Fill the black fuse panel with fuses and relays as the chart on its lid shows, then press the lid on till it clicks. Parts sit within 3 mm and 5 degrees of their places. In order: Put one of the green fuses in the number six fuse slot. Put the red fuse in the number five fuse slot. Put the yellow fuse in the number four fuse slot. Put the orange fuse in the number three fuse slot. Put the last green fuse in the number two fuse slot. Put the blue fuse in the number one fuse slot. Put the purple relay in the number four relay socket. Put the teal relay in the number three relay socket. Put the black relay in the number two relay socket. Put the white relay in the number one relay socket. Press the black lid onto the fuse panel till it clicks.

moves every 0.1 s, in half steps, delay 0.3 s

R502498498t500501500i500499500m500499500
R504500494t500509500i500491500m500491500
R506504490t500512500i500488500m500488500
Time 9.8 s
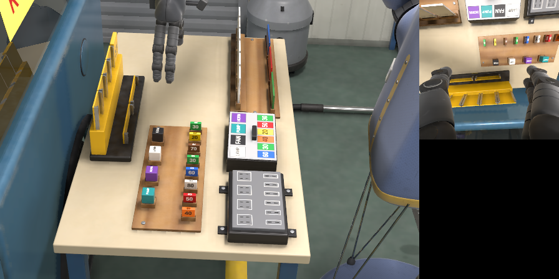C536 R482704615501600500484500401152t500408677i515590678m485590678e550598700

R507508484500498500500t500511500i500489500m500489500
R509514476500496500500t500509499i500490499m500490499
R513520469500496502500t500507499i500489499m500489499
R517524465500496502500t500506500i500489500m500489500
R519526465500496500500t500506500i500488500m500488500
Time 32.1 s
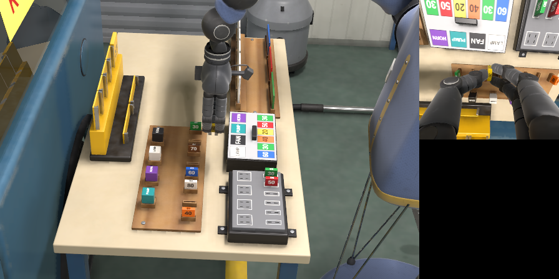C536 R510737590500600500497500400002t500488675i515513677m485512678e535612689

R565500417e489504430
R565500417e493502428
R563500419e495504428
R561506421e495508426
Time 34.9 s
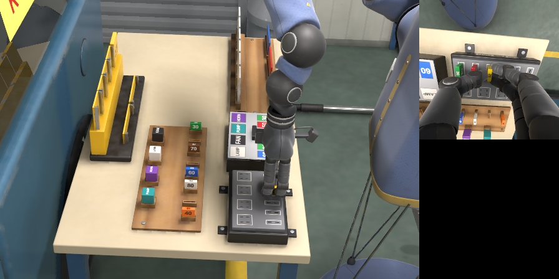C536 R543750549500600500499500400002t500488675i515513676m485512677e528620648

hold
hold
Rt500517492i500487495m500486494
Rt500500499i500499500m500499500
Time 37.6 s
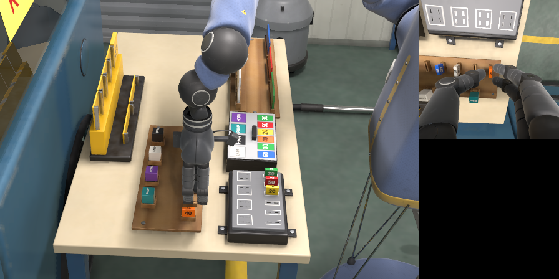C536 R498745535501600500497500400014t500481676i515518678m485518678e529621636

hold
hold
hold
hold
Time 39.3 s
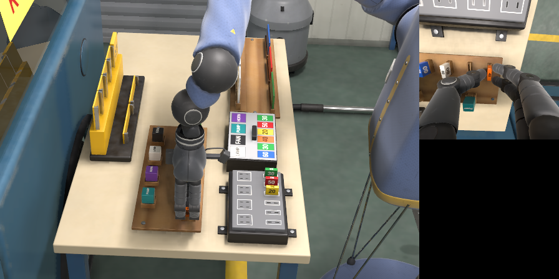C536 R495755535500600500497500400009t500484677i515515678m485516679e526628634

Rt500525486i500481490m500481490
Rt500534479i500473486m500474485
R502490500
R504474500i500473487
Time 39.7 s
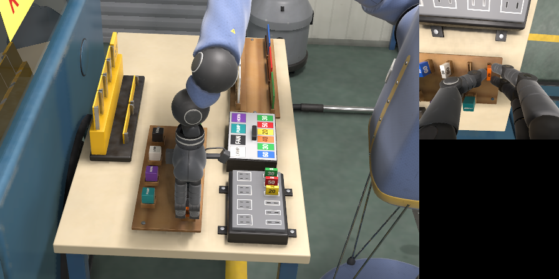C536 R495754535500600500497500400005t500485677i515513679m485513679e526628634

R508450502t500532481m500473486e516470501
R514428503e524456505
R538424504
R570440509
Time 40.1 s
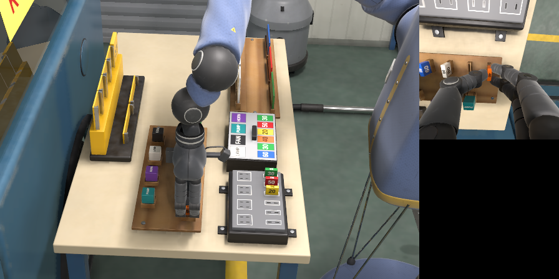C536 R495753534500600499497499400002t500488676i515512678m485512678e526627634

R595466512
R607484513e507482524
R609496513e505486518
R613500513e503492514
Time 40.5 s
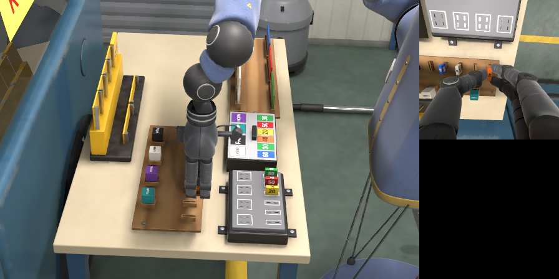C536 R503739535500600499497499400002t500488676i515512678m485512678e531618638

R611506513e498500510
R607514513e496506504
R585526510
R548538504
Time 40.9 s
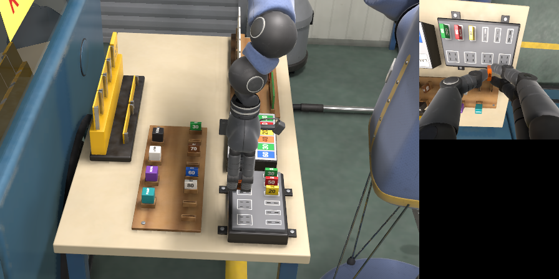C536 R525737538499600499497499400002t500488676i515512678m485512678e533614642

R516536501
R502518498
R502502498
hold
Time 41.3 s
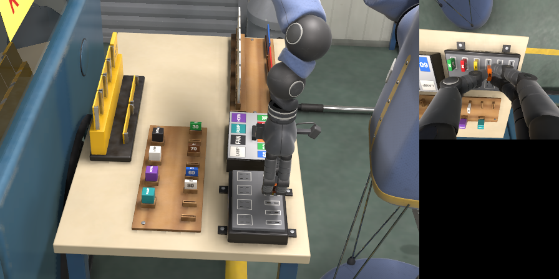C536 R542742541499600500497500400002t500488676i515512678m485512678e531616642

hold
R502502502500502500500
R502506502
R502508502500502500500
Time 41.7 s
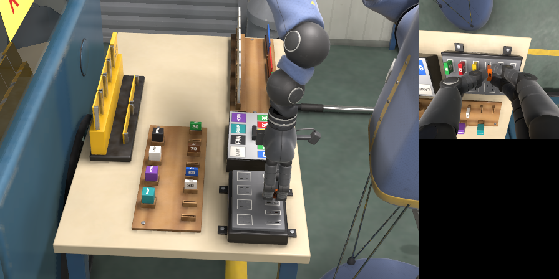C536 R542745540500600500497500400002t500488676i515512678m485512678e530617642

R502510500
R502512500
R502514500
R502518500
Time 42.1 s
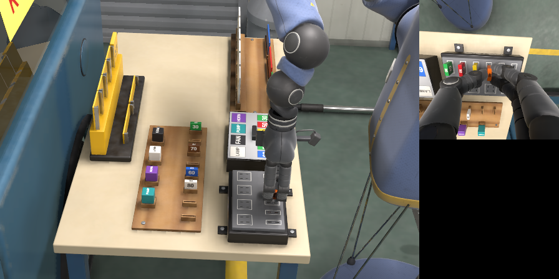C536 R542746541500600500496500400002t500488676i515512678m485512678e530618642

R502522500
R502526500e496512492
R502528500
R502524500
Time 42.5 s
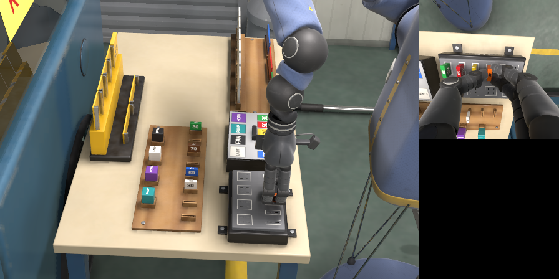C536 R542749541500600500495500400002t500488676i515512678m485512678e529620641

R502522500502500500500
R502510500
R502498500
R502496500
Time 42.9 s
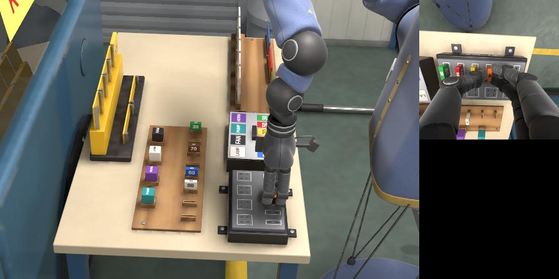C536 R542750541500600499495499400002t500488675i515512677m485512678e529620641

hold
hold
Rt500517492i500486494m500486494
Rt500500499i500499500m500499500
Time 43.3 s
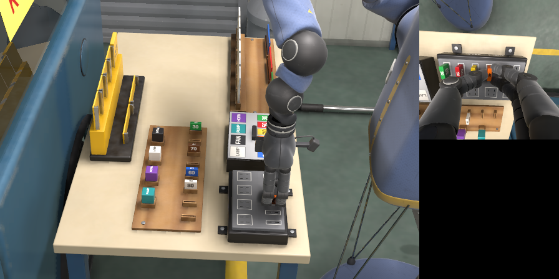C536 R542750541500600500495500400002t500488676i515512678m485512678e529620641

Rt500499500i500501500m500501500
Rt500497500i500503500m500502500
Rt500497500i500504500m500504500
hold
Rt500496500i500502500
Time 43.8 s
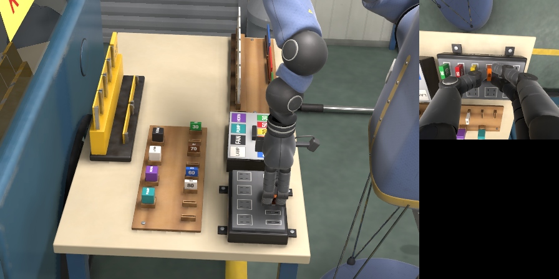C536 R542750541500600500495500400005t500486676i515513678m485514678e529620641

hold
Rt500495501
Rt500495501
R502492502t500494501
